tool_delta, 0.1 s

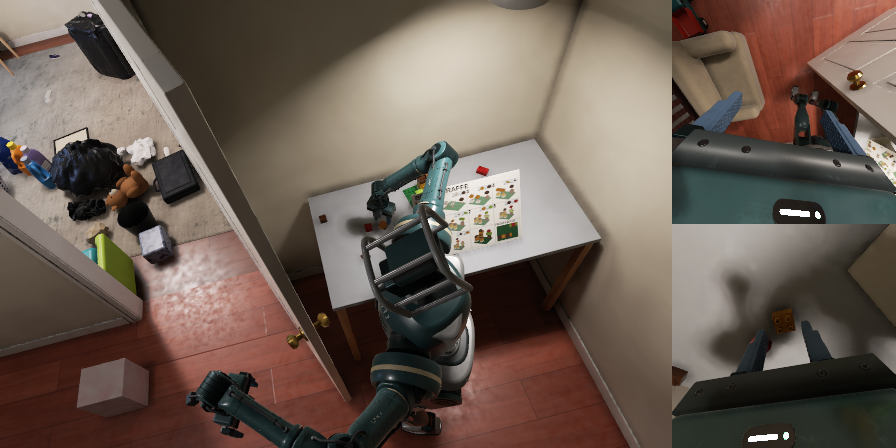R -28 1570 1058, 0 100 1, 88 0 -47, 47. L -396 1134 225, 0 100 0, 20 0 98, 110. Base. Camera 1625, -12 82 55, 99 14 0

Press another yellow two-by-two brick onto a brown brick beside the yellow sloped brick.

R500500516499499500500 B500500500
